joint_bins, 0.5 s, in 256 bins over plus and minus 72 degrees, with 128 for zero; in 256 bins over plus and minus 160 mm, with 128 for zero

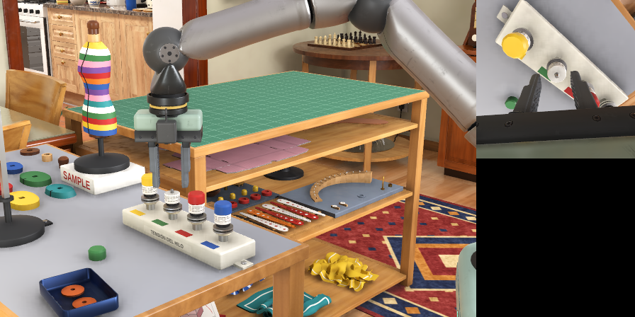R joints 24 45 52 78 -36 74 -76, 629 72 102, 0 0 -100, -96 -27 0, 39. Torso joints 392. Base. Camera 207 1084 465, 27 -92 -29, -96 -28 0

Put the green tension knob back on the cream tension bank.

115 138 128 110 122 136 110 90 128 128 128 128
